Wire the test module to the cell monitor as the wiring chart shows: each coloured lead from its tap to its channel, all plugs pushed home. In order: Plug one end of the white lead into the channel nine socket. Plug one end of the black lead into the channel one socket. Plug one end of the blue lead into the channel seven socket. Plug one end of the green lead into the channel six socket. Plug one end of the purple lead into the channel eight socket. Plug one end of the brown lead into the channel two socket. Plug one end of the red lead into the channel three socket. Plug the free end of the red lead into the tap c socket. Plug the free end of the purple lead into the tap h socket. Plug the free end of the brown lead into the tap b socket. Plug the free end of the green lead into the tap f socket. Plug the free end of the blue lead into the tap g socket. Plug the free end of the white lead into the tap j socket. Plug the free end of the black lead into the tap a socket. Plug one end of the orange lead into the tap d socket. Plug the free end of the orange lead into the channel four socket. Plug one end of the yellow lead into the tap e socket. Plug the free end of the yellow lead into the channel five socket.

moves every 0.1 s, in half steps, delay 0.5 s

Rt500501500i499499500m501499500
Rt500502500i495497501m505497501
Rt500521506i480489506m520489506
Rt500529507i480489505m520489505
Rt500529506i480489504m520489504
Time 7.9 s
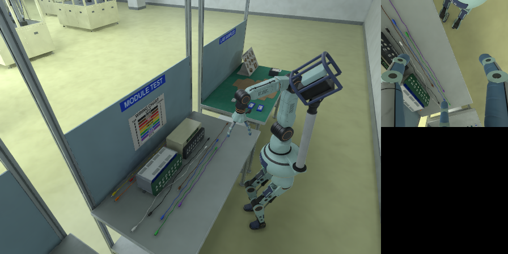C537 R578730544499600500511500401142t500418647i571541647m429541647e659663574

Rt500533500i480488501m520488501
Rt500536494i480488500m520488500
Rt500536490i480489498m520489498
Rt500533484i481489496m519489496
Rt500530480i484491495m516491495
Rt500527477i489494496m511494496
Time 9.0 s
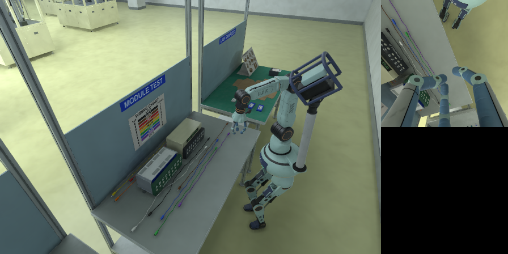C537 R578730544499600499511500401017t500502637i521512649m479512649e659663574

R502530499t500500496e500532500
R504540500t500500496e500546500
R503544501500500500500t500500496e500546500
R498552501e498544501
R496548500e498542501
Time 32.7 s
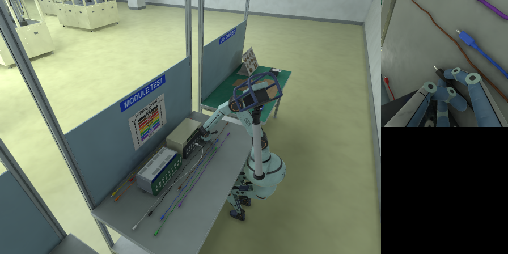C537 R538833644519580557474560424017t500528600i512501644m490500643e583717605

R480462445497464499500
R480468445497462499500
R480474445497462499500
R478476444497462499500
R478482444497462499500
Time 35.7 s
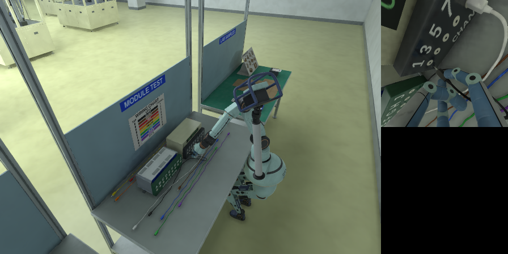C537 R504822582451584524576554464017t500528600i512501644m490500643e593710593

R492498506
R493500503
hold
hold
R495500504
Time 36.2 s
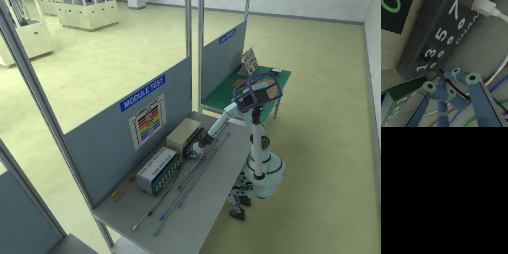C537 R502821583452585522577553464017t500528600i512501644m490500643e592711593

R490498507
R488498507
R486498508
R484498509
R482498510
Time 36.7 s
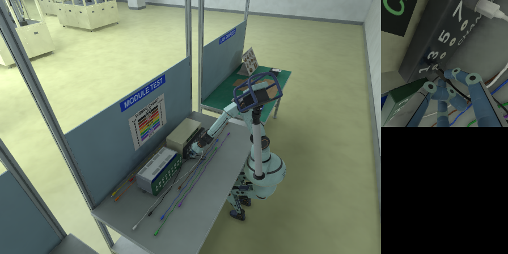C537 R501821584452585522577553464017t500528600i512501644m490500643e591711593

R482500510
R482500510
hold
hold
R500504500
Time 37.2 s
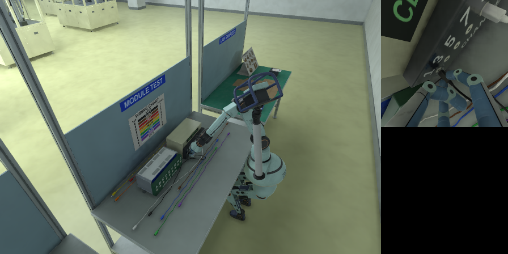C537 R498820585452585522577553464019t500528600i511506644m489503644e590712593

R507506497
R505504498
hold
hold
hold
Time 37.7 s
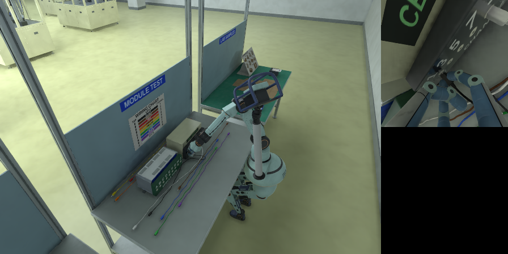C537 R497820586452585522577553464019t500528600i511508644m489504644e589712594

Rt500500502i501502498m499503498
Rt500500499i508505499m492505499
hold
Rt500500499i509505499m492505498
Ri502502502m497504502
Rt500500501i497500503m502503504
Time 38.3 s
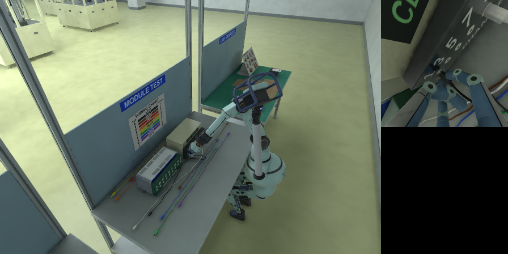C537 R498821586452585522577553464018t500528600i511504644m489500643e590712593

Rt500500501i494498502m506501502
Rt500500502i496499502m504501503
Ri498499501
Ri499500501
hold
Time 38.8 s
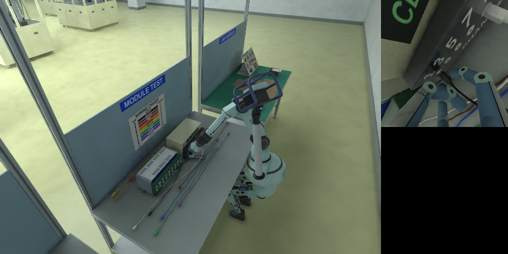C537 R498821586452585522577553464031t500528600i520510643m481506641e590712593

hold
R510500493502504499500
R519498488503510501500
R521496484501512502500
R520496487501510502500
R512498493
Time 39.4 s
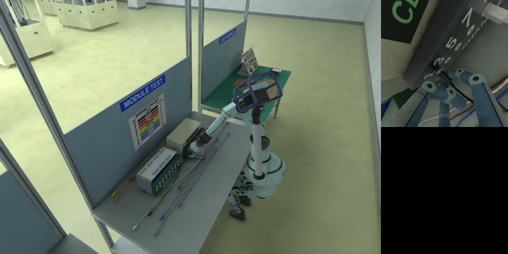C537 R498821586452585522577553464026t500528602i515509646m485509647e590712593

hold
hold
hold
Ri492495500m508495500
Ri491494499m510495499
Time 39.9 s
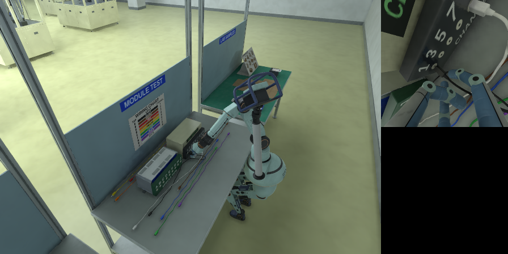C537 R502820583453584527573554459026t500528602i515509646m485509647e591711592

hold
Ri495497498
Ri492496497m506497497
Ri489494495m509496495
Rt500500498i486493494m512494494
Ri485493492m515494492
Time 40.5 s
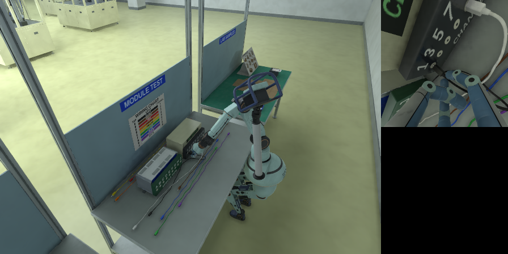C537 R502820583453584527573554459017t500528602i509505647m491505647e591711592

Ri484493491m517495491
Ri484494490m519496490
hold
hold
R493500503500502500500
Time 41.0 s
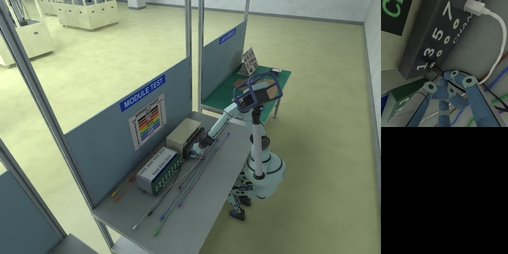C537 R503820583453584527573554459014t500528601i507503647m491503647e592711592

R488500507
R484500509
R482500510t500500502i496499497m504499497
R481500511t500500499i494497496m506497496
R482502510t500500499i493496494m507495494
R484502509499500503500i492493494m507492494
R482502510i491489493m508489494
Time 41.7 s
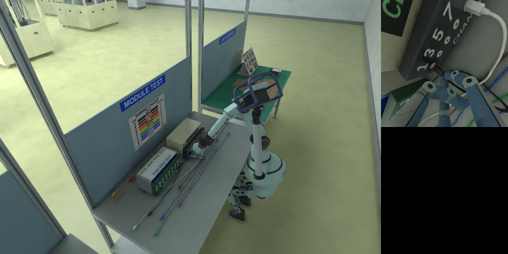C537 R502820583454584527573554458014t500528600i508504647m492505647e591711592

R482502510t500500501i490486493m509486493
R486504508
R495504502
R500502500
R500502500
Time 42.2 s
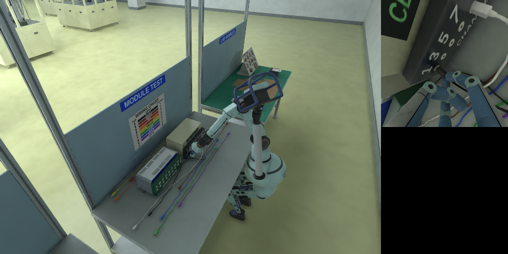C537 R500820584453584527573554458015t500528600i507507645m493507645e590712592

hold
hold
hold
Rt500500499i508505500m492505500
hold
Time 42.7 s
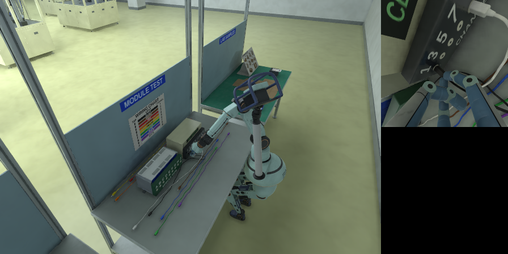C537 R501820584453584527573554458012t500528601i507501645m493501645e591712592

Rt500500501i508505500m492505500
Ri510506501m490505501
Rt500500502i504504502m496504502
Ri500502502m500503502
Ri497501501
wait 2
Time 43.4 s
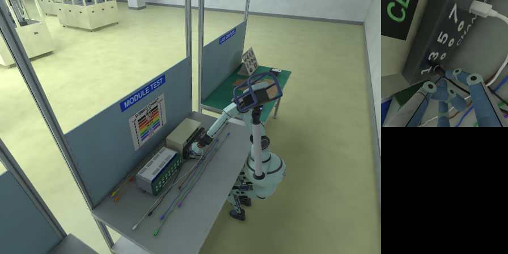C537 R500820584453584527572554458021t500528600i513504645m487504644e590712592

R503476503500502500500
R508454509500506500500
R525456522501518502500
R539472535503532501500
R546484541503538501500
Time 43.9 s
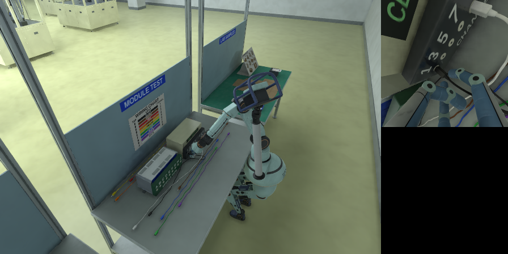C537 R500820584453584527572554458027t500528602i516508647m484508647e590712592

R548492545502538499500
R549498546502540499500
R549500546503540501500
R549500546503540501500
R550500546502540499500
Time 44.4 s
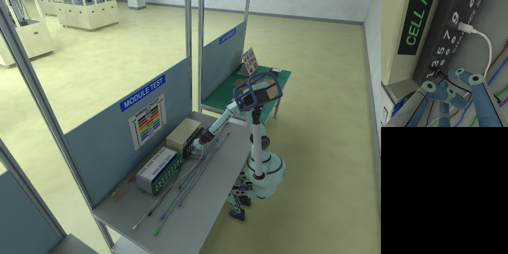C537 R505812589456583534566555449026t500528602i515509646m484508647e597708594

R550500546502538499500
R549500546503538501500
R549498546503540501500
R548500545502540499500
R549500546504540498500
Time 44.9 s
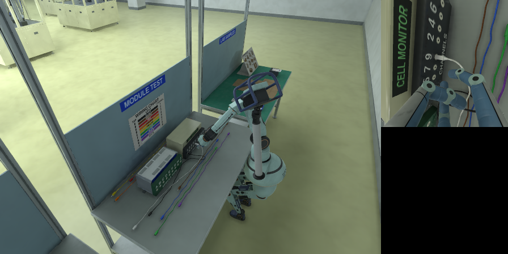C537 R519811602470583548543556429026t500528602i515509646m484508647e601707596

R549500546504540498500
R549502546502538499500
R547504547502538499500
R549506546502538499500
R548512545504538498500
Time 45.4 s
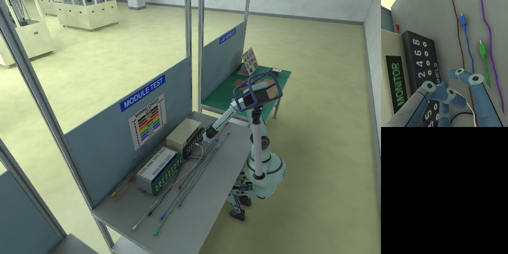C537 R533811614489582556515557419026t500528602i515509646m484508647e604706598

R544524542503540497500
R538536536501538497500
R528548529502534499500
R520556520502526499500
R511554510502514499500
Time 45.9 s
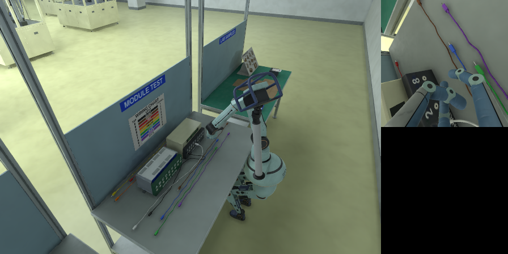C537 R547812627510581558486558420026t500528602i515509646m484508647e606705600

R506544504500506500500
R502524499
R500508500
hold
hold
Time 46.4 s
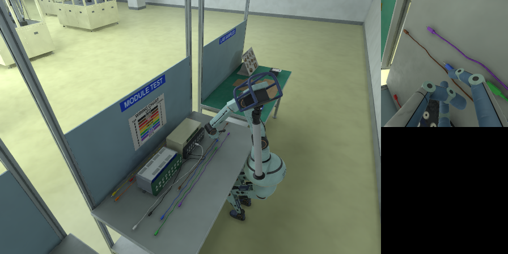C537 R556822636529580553462560430026t500528602i515509646m484508647e597709603

R499502503500496500500
R500504504500494500500
R506510513
R510514518
R507514512
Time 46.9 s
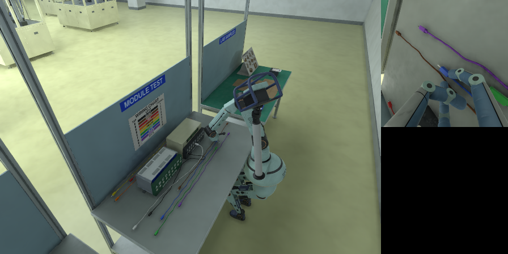C537 R557829636531580552460560431026t500528602i515509646m484508647e592712604

R503510503
hold
R500502500
Rm501501500
hold
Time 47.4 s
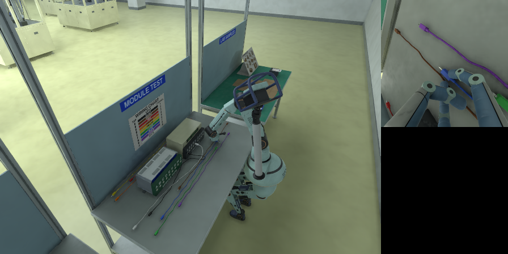C537 R558831639529580552462560430026t500528602i515509646m484508647e592712604

R500500500i492495500m510495499
Ri483491490m517491490
Ri483491490m517491490
Ri483493490m517493490
Ri484498493m516498492
Rm516499493
